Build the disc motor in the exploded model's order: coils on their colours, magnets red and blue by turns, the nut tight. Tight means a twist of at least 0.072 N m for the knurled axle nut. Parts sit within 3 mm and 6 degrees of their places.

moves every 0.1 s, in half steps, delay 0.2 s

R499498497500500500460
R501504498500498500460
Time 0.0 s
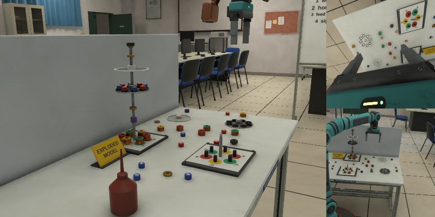C514 R566507510500600500446500416110

R501516498500498500460
R501540498500494500460
R501564498500490500467
R501590498500486500500
R500612500500482500500
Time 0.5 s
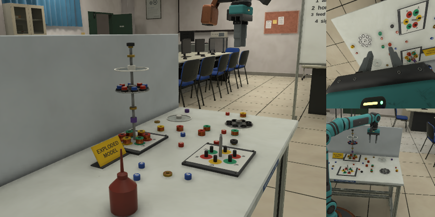C514 R566513511500600500448500415034

R500626500502482501500
R500632500502480501500
R500634500502480501500
R500634500500480500500
R500632500500482500500
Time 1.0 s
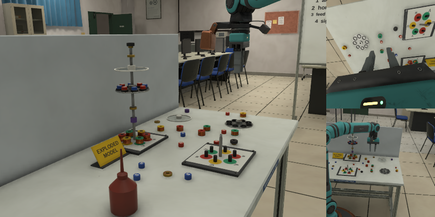C514 R566537511500600500459500409034

R500626500500484500500
R501614498500486500500
R501596498502488501500
R501576498502490501500
R501554498
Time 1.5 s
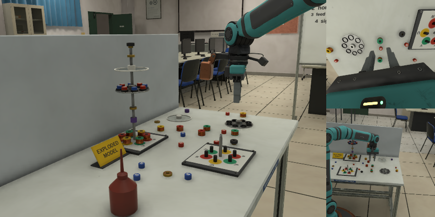C514 R565562512500600500470500405034

R501532498500496500500
hold
R501504498
hold
hold
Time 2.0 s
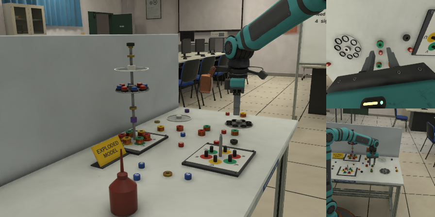C514 R565569512500600500473500404034

R499498497
hold
hold
R500496496
hold
hold
R499496497
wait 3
R501508498
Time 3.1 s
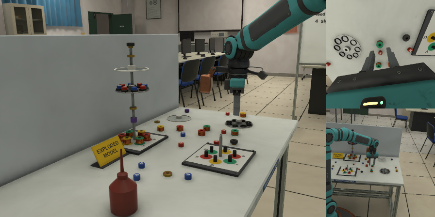C514 R565569512500600500473500404034

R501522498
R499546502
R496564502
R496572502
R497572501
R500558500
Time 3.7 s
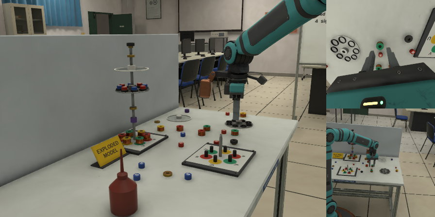C514 R565577512500600500473500404034

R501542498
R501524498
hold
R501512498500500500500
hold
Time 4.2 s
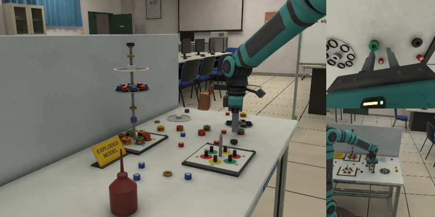C514 R565585512500600500473501404034

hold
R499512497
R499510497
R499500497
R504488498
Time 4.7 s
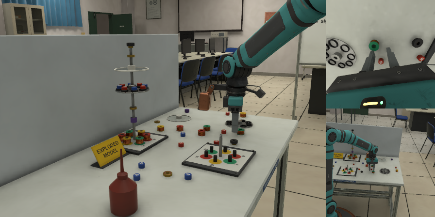C514 R565585512501600501473501404034

R516478501
R530472505
R534478506
R532490506
R521498504
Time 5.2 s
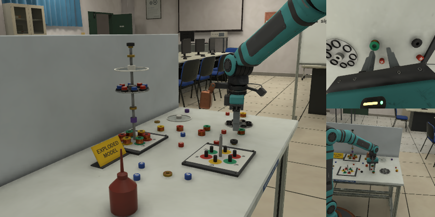C514 R567583513500600500473500404034

hold
hold
hold
hold
hold
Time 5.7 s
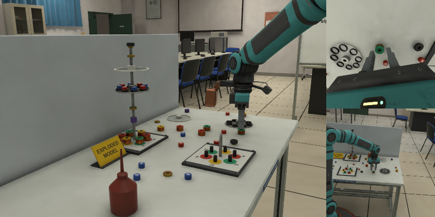C514 R571582514500600500473500404034

R503506499
R504516500
R504524500
R503524499
R501518498
R501512498
hold
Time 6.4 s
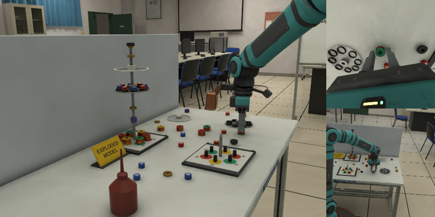C514 R571586514500600500473500404034

hold
hold
hold
R499498497500500500487
hold
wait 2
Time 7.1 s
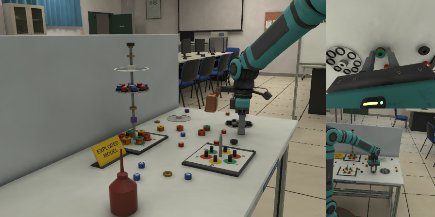C514 R571587514500600500473500404026

R501490498
R499480497500500500492
R494466487500496500500
R479458470500492500500
R460456443500484500500
R442460420500476500500
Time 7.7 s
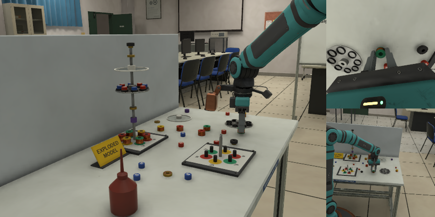C514 R571585514500600500474500404026

R429466399500470500500
R422476388499468502500
R418482383499468502500
R415488381499466502500
R417494382499466502500
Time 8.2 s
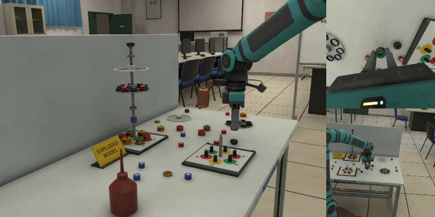C514 R558578497501600500490500400026

R417498385499468502500
R425502395499470502500
R434506407499474502500
R448510426499478502500
R464512446
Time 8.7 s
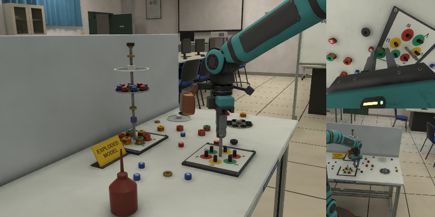C514 R542578475500600501512501401026

R478508467499490502500
R490504482
R497502491500498500500
hold
hold
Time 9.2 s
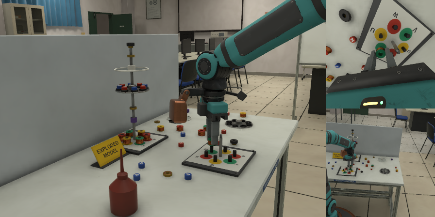C514 R536580466500600500521500402026

hold
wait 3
R502498501
hold
hold
hold
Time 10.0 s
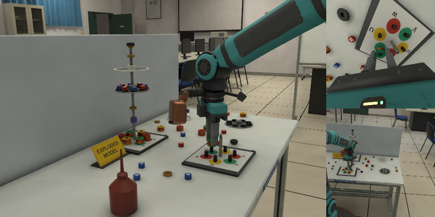C514 R536580466500600500521500402026

hold
R502498501
R502500501
R502506501
R501514498
R501522498
R501526498
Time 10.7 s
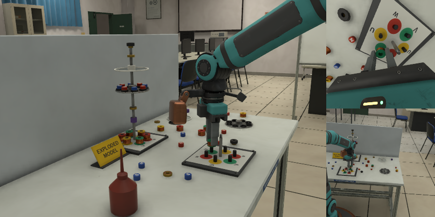C514 R536581467500600500521500402026

R501524498
R501518498
hold
hold
hold
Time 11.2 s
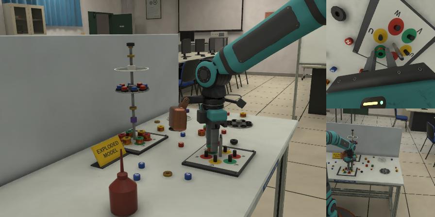C514 R536585467500600500521500402026

R501500498499500502510
R501500498499500502508
hold
R501498498500500500500
R501496498
R501486498
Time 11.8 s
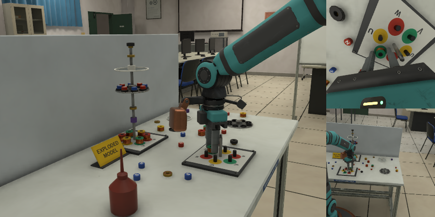C514 R536586466500600500521500402034

R502474501
R501458503
R502448508500504500500
R500450526500512500500
R500458548500522500500
R497470574500532500500
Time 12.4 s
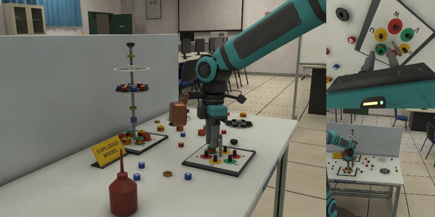C514 R536580467500600500520500402034

R498480592500540500500
R498488603500544500500
R500494607500548500500
R499502609501548498500
R499506609501548498500
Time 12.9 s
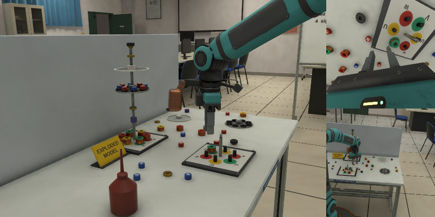C514 R536575483500600499496499400034

R498512606501546498500
R497516600502544501500
R497520589502538501500
R497522574502532501500
R499522554501524498500
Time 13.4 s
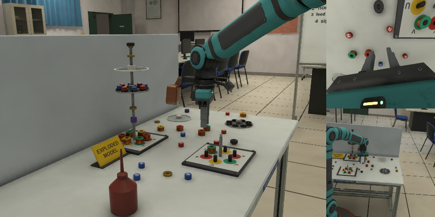C514 R535577504500600499465499406034

R500522533501516498500
R501514517
hold
hold
hold
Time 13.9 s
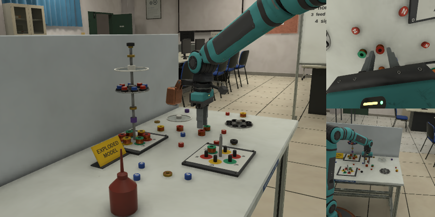C514 R535581514500600499452500412034

R498510499
R498520499
R498528499
R499530497
R499524497
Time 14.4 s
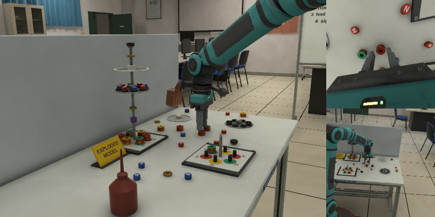C514 R535584514500600500452500412034

R501516498
R501508498
hold
hold
hold
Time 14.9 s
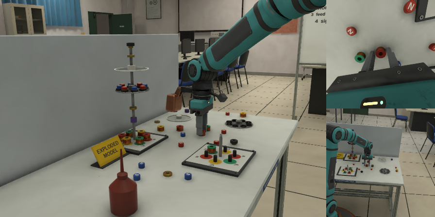C514 R535588514500600500452500412034

R499496497500500500487
hold
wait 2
R501496498
R502484497502502501492
R501472491
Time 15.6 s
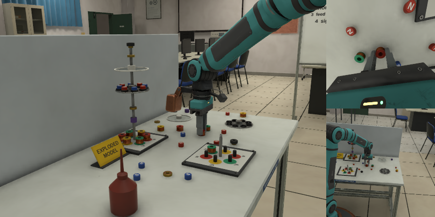C514 R534588514500600500452500412026

R499462468502512501500
R496458443500522500500
R495458411500534500500
R493458389500544500500
R493462374500548500500
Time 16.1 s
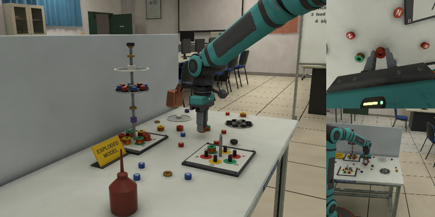C514 R534582507500600500444500417026

R492468369500552500500
R493474367499552502500
R491480366497552501500
R492486369497552501500
R492494373498550499500
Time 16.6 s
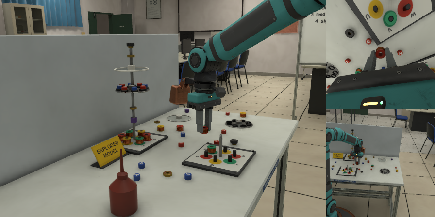C514 R532576482500600501419500442026

R493504386500546500500
R495512401500538500500
R498520430499528502500
R499524454499518502500
R499518476
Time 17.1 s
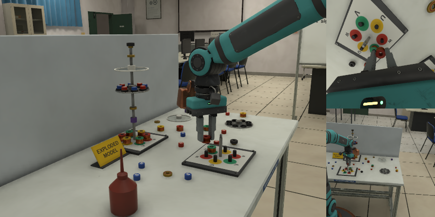C514 R531577460500600500405500468026

hold
hold
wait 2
R500502500
R500506500
R500512500
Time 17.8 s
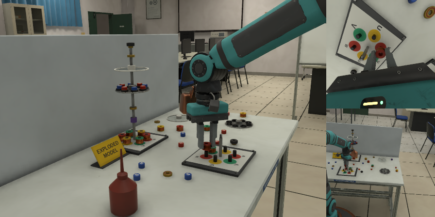C514 R531580457499600500404499472026

R501516498
R501522498
R503524499
R501524498
R501518498
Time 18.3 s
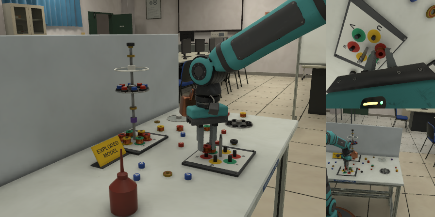C514 R531583458499600500404500472026

hold
hold
hold
R501500498500500500510
R501500498500500500508
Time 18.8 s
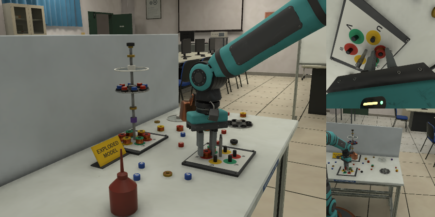C514 R531586458500600500404500472026

hold
hold
R500496500
R500484500
R502470501
R504456512500498500500
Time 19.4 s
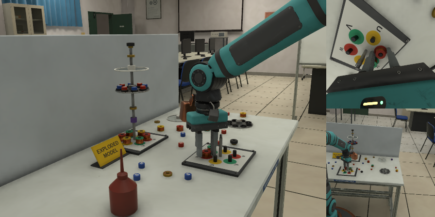C514 R531586457500600500404500472034

R506452528500494500500
R510456561500488500500
R516464594500482500500
R521474623500476500500
R522482638501472498500
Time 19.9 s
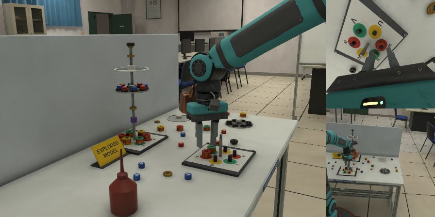C514 R531578463500600500405499468034

R524490647501470498500
R525494649501470498500
R526500651500470500500
R525504649502470501500
R524510647502470501500
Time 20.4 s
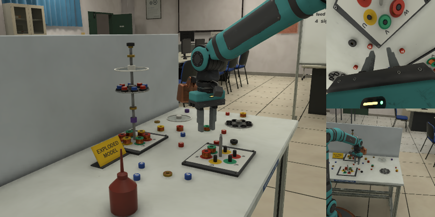C514 R535576491500600499413500451034

R523514641503472499500
R521518626503474499500
R518520605501478498500
R515520576501484498500
R508520550
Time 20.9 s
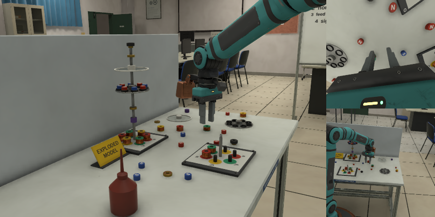C514 R540578519500600499424499435034

R504514527502494501500
R502506511
hold
hold
hold
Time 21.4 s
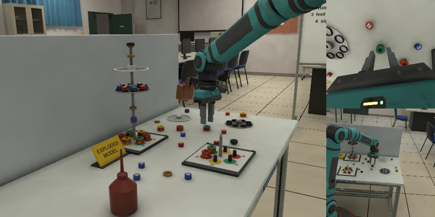C514 R541582528500600500428500430034

hold
hold
R499496497
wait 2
R499508497
R499518497
R499526497
R499528497
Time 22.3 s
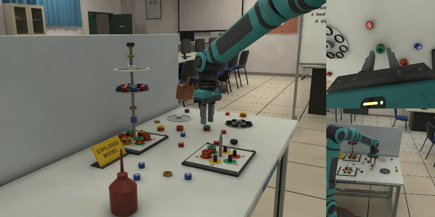C514 R541583527500600500429500430034

R499522497
R499516497
hold
hold
hold
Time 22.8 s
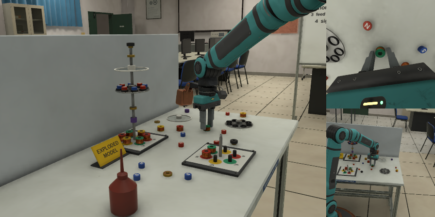C514 R541587527500600500429500430034

hold
R501498498500500500487
hold
hold
hold
R501490498501500498492
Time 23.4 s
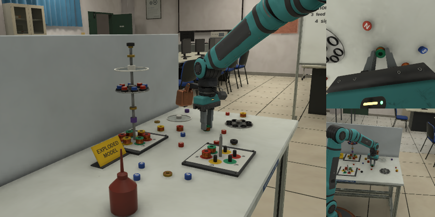C514 R541588527500600500429500430026

R499478497
R505466484500496500500
R515458462500488500500
R526454434500476500500
R536454404500466500500
R538458382500458500500
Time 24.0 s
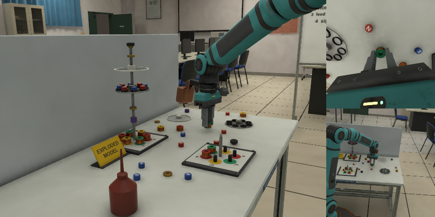C514 R543582523500600500432500426026

R538466367500454500500
R532472361500450500500
R527478358500450500500
R520482358498450499500
R513486358497450501500
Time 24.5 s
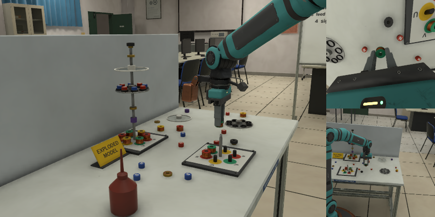C514 R550576498500600501459501409026

R506488358497450501500
R497492357497450501500
R490498358500450500500
R483504360500452500500
R481512371499456502500
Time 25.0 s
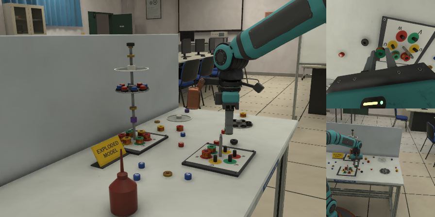C514 R550574471500600500492500400026

R479518389497462501500
R482522414497470501500
R485524443497480501500
R491520466499488502500
hold
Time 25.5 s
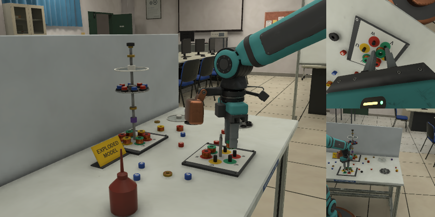C514 R547578450500600500517500401026

hold
R499498497500500500500
R501498498
hold
hold
hold
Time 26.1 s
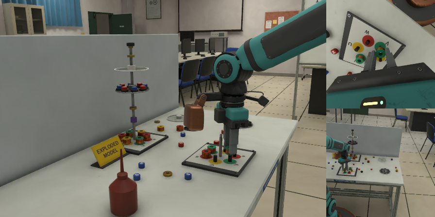C514 R546579448500600500519500402026

hold
R502498501
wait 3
R502502501
R502504501
R500510500
R501514498
R501522498
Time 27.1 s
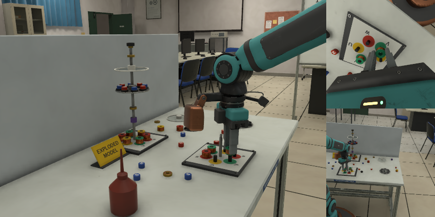C514 R546580448500600500519500402026

R501526498
R501524498
R501518498
hold
hold
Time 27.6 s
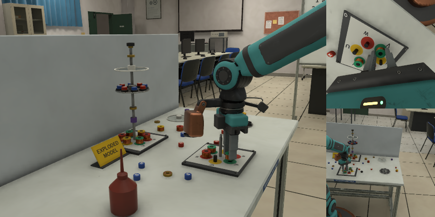C514 R546585448500600500519500402026

hold
R502500501500500500510
R502500501500500500508
R501496498
R501484498
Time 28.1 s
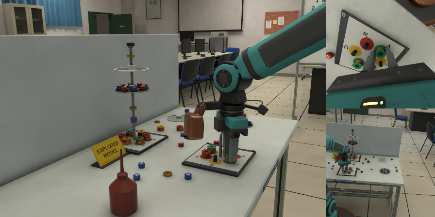C514 R546586448500600500519500402036

R501468498
R502450504
R505438515500504500500
R511440545500512500500
R516448579500522500500
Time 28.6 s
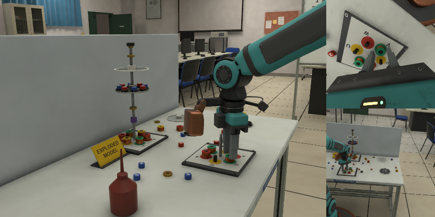C514 R546581449500600500519500402034

R515464612500532500500
R513478635500540500500
R505488646501544498500
R496496650501546498500
R482504650503546499500
